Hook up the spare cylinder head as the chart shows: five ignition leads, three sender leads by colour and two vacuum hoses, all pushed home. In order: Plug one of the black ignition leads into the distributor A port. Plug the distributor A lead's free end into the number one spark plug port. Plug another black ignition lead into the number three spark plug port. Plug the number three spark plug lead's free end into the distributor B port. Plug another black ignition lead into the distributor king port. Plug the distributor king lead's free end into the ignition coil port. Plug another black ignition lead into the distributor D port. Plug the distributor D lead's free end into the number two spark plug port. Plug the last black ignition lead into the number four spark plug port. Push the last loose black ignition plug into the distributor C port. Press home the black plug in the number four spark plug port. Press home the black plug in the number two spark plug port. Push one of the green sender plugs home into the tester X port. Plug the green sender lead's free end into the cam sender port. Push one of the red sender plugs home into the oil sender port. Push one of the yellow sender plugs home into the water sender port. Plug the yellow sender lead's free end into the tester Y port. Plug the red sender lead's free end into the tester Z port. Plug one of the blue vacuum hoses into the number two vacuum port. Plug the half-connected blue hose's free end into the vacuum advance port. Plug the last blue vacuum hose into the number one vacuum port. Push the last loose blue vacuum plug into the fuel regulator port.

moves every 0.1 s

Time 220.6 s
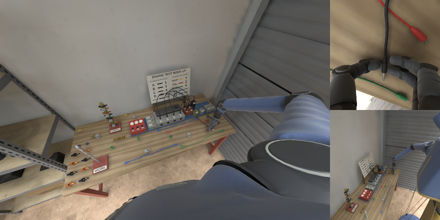C549 R624756406500600500571500571016t500480658i515519660m485519660e660592337

R498499499500499500500t500503500i500495500m500496500
Rt500503501m500496501
R499499498500500500500i500496501m500496501
Rt500498500i500496500m500501500
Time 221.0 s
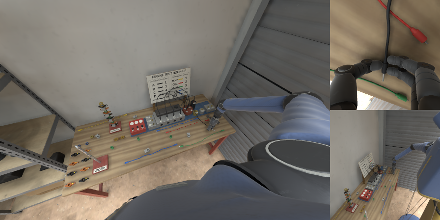C549 R623756406500600500570500571009t500483659i515514660m485515660e660592337

Ri500495500m500501500
Rt500502499i500498499m500497499
R499498499t500510496i500494497m500492497
R499492498t500516492i500491494m500488494
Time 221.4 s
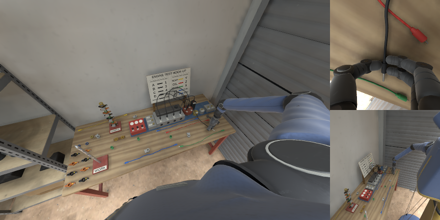C549 R623756406500600500570500571007t500483658i515511660m485514660e660592337

R499484498t500516491i500489493m500487493e502492501
R499469499501500500500t500515491i500488493m500487493
R498456502502500501500
R493448509505500505500
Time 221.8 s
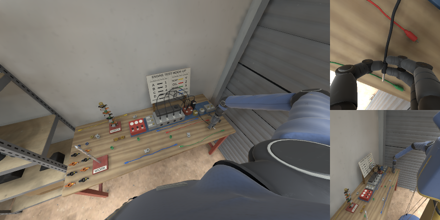C549 R623745406500600502570499571005t500485658i515511659m485513659e665585333

R487447517508501508500t500515491m500487494
R483447523511501511500
R480448527513501512500
R480447528514501513500
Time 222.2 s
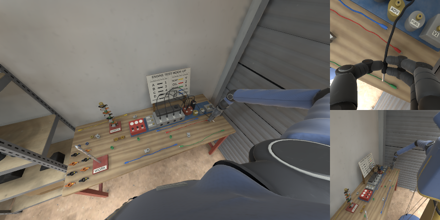C549 R616723416487598516571498570004t500485658i515511659m485513660e673575325

R479447527514501513500
R480447527514501514500
R479448527514501514500
R480448527514501514500
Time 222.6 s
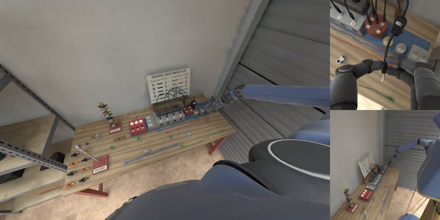C549 R607701429470589535573498568004t500485658i515511659m485513660e679567316

R479449527514501513500
R480448528514501513500
R479449526514501513500
R480448527515501514500
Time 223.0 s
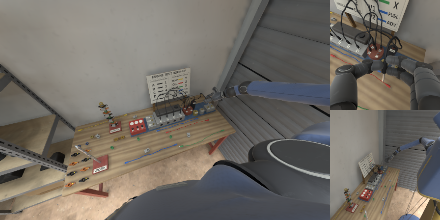C549 R599680441456574551575498567004t500485658i515511659m485513660e682563312

R479449527515502514500
R479449527515502514500
R479451527515501514500
R480463523514499513500
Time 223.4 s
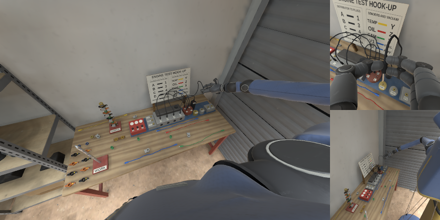C549 R590659453445553565576499565004t500485658i515511659m485513660e683562310

R482482517514498512500e494511512
R488517503513495511500
R494548490512493511500
R498567482512491512500
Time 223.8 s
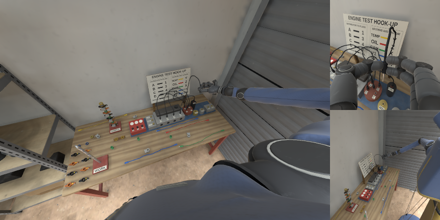C549 R584663456434533568572500570004t500485658i515511659m485513660e680569316

R498568481512491513500
R498562482511492512500
R497553484509494510500e470562519
R496548486508495508500e468564515
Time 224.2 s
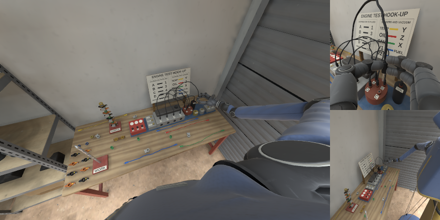C549 R583687449423512563563500578004t500485658i515511659m485513660e670591323

R492547491507495507500e466571506
R490548496506496506500e463577498
R485541503505498503500e465567496
R479530510504500500500e469551498
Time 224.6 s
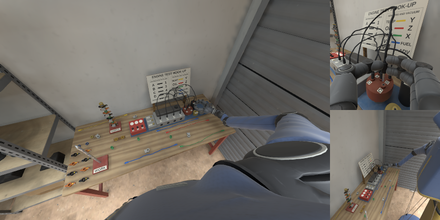C549 R579706448418501558558498582004t500485658i515511659m485513660e657617324

R479518512503501499500e476535500
R485510508502501499500e483522501
R492504503e490512501
Re495506500
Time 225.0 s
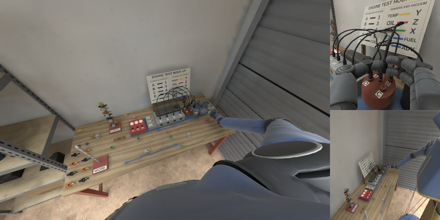C549 R573712452419499558558495581004t500485658i515511659m485513660e651626325

R499499499500501499500
hold
hold
hold
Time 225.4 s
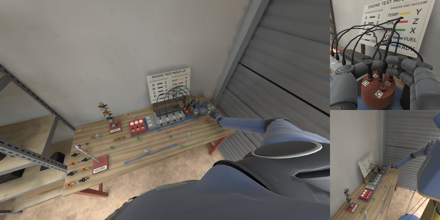C549 R573712453419500559559495581004t500485658i515511659m485513660e651626325

hold
hold
R500497498
hold
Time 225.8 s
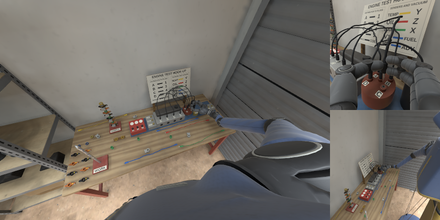C549 R573712453419500559559495581004t500485658i515511659m485513660e651626324

hold
hold
hold
R499497499
hold
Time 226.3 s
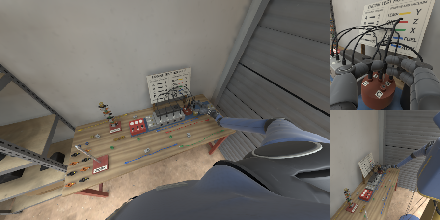C549 R573712453419500559559495581004t500485658i515511659m485513660e652625324

R500500499
R502506500500499501500e489517496
R504510500499499502500e486524493
R503508500e489520494
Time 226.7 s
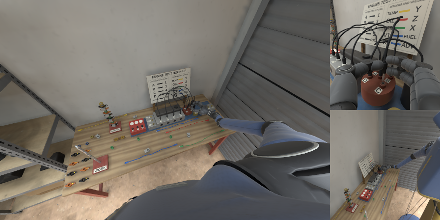C549 R575715453418499558558497582004t500485658i515511659m485513660e649630323

R500503500500501500500e493513496
R497501500e493510498
R497503499e492511498
R498505499e490514498
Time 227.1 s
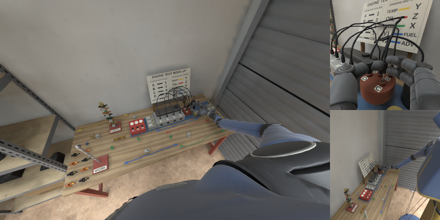C549 R574717453419499558558497581004t500485658i515511659m485513660e648633321

R500506499e490513498
R501503499
hold
hold
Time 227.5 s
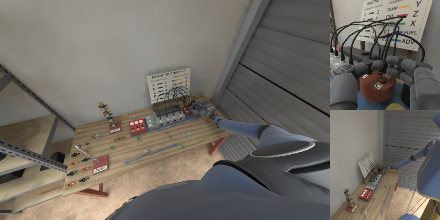C549 R574719453419499558558497581004t500485658i515511659m485513660e646635320

hold
R499501499
R499505499
R499509498e488515497
R500511498e487517496
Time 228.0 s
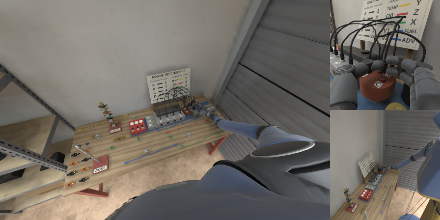C549 R574721454419499558558497581004t500485658i515511659m485513660e645637320

R501510498e488516497
R500508498e490513498
R501509498t500512493i500490495m500489494e490512498
R501509498e491511498
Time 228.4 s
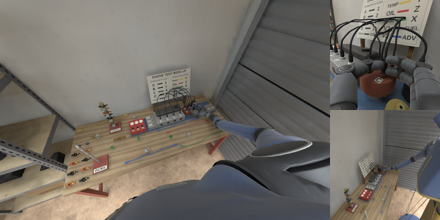C549 R574724454419499558558496581004t500485658i515511659m485513660e643641319

Rt500513492i500489495m500488494e493509498
hold
R500499498t500515491i500488494m500488494
R499497498e499504497
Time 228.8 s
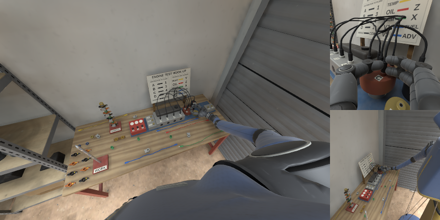C549 R575725454419499559559497581003t500485659i515510660m485512660e642642318

Rt500516490i500487493m500486493
R499496499
hold
hold
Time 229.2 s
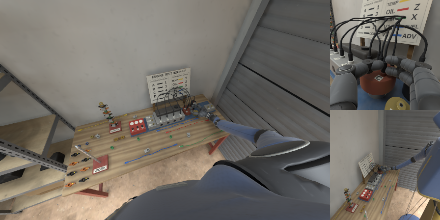C549 R574725453419500559559497581003t500485659i515510660m485512660e643642317

Rt500515490i500489493m500488493
R499497498t500506496i500498497m500496497
Rt500495500i500508499m500506499
Rt500491501i500511500m500509500
R500497499t500490501i500512500m500510500
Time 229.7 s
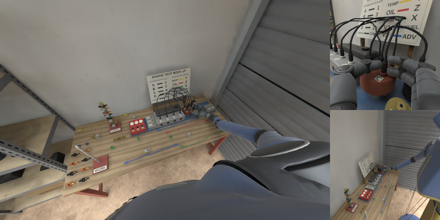C549 R574724453419499559559496581011t500482659i515515659m485516659e643642316

Rt500494500i500507501m500507501
Rt500499499i500502500m500502500
hold
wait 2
R501498498
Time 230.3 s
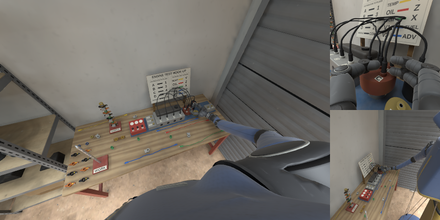C549 R574724453419499559559497581022t500477658i515522660m485522660e643642317

R502498497
R507496492500501500500
R515493484500502500500
R517491475499506501500e522493477
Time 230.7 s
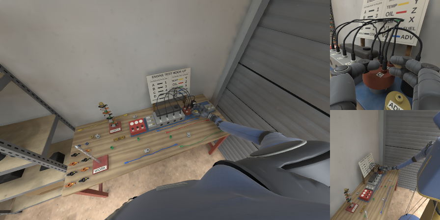C549 R579723449420500561561497580022t500477658i515522660m485522660e647640313

R508490467498512501500e528491468
R497491462498517502500e525494463
R481495462500520501500e515504463
R467500463501522501500e501518466
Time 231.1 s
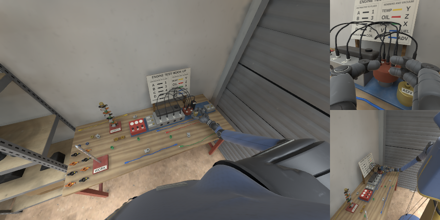C549 R576721435438501578578499562022t500477658i515522660m485522660e658636300

R457504466501522501500e489529470
R454504471500520501500
R452505479501516501500
R453505486501513500500
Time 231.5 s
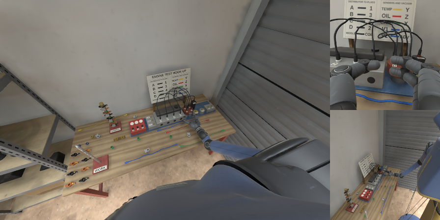C549 R558723425460500592592499540022t500477658i515522660m485522660e652648289

R458502499501509499500e467531497
R468497510502506497500e473520507
R480496513502503497500
R490497509501501498500
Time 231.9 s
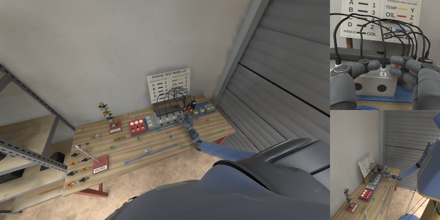C549 R547723429467500595594495533022t500477658i515522660m485522660e641659289

R496497504
hold
hold
hold
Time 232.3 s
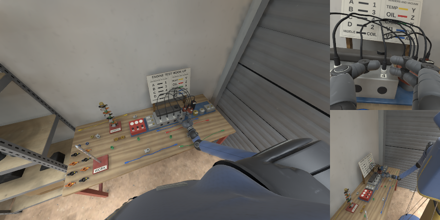C549 R546723430467500594594495533022t500477658i515522660m485522660e640659290

R498500504t500501500
R496502509i500499500m500499500
R494502513
R493501515
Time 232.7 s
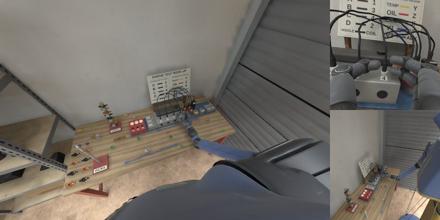C549 R545724434467499594594495533020t500478658i515521660m485521660e638660292

R494500515
R495499513
R497498507
hold
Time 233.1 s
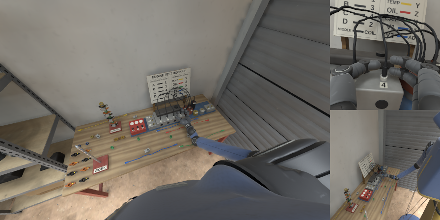C549 R543725439467500594594495533020t500478658i515521660m485521660e634662294

hold
R499496498t500504500i500497500m500496500
R499495499i500496500e503496504
Rt500504500i500496500m500495500
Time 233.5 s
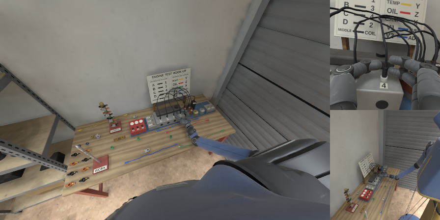C549 R543724439467500594594495533014t500481658i515518660m485518660e635661295

Rt500503500i500496500m500495500
Rt500503500i500496500
Rt500503500i500496500m500501500
Rt500503500i500496500
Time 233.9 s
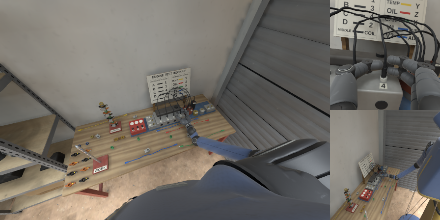C549 R543724439467500594594495533008t500484658i515514660m485516660e635661295

Rt500504500i500496500
R499499499t500504500i500496500
Rt500501500i500495500
R500500499t500498500i500495500
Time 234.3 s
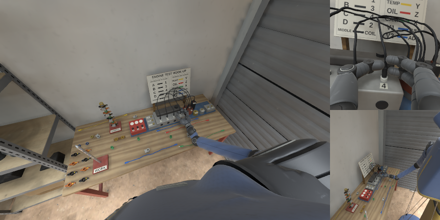C549 R543724439467500594594495533005t500487659i515511661m485517660e635661295

R500502499i500495500
R499504499i500494499
R499506499i500494499
R499508499t500503499i500497498m500498500
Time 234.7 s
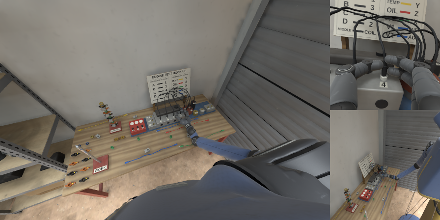C549 R543725439467499594594495533006t500484659i515508662m485517660e634662296

R499509499t500509495i500492495m500493497
Rt500515491i500488491m500489494
Rt500517490i500485491m500488494
R499504498
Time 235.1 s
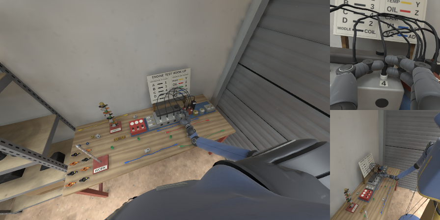C549 R543726440467499594594495533003t500486658i515509661m485514659e633662296

R499502498m500490495
hold
Ri500484491
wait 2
R499501499t500513491i500487492m500491495
Rt500505496i500497496m500497498
Rt500495499i500508498m500505500
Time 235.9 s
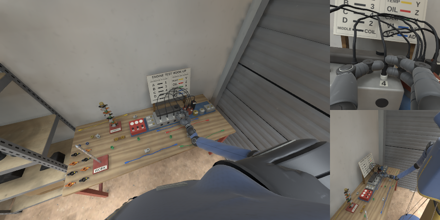C549 R543726439467500594594495533003t500486658i515510661m485514659e634662295

Rt500491500i500512499m500507501
Rt500490501i500512500m500508501
Ri500508501
Rt500498501i500502501m500502501
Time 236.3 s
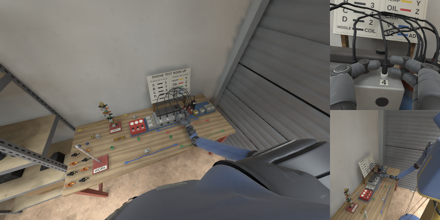C549 R543727439467500594594495533023t500476658i515522660m485522660e634662295

hold
R500498498i500499500m500499500
hold
hold
R499497499
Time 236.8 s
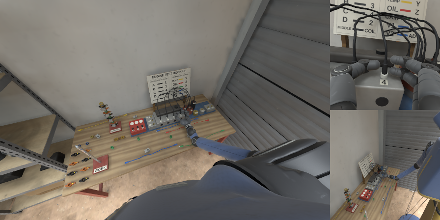C549 R543726439467500594594495533022t500477659i515522660m485522660e634662295

hold
hold
R500498497
R501497494
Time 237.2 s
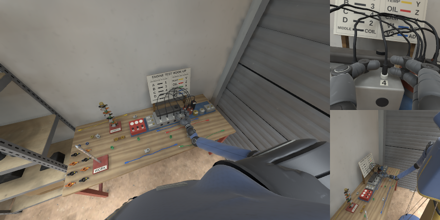C549 R543726439467500594594495533022t500477659i515522660m485522660e634662295

R503495486
R505494473499500501500e515494488
R497494464499500503500e513496484
R481495461499500503500e502504483
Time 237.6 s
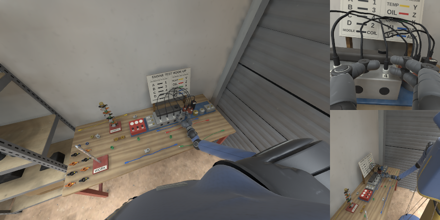C549 R545725431467501594594496533022t500477659i515522660m485522660e639660290

R463497466500500503500e488514486
R453499473e479519490
R449501480e473521494
R448501484e470521497
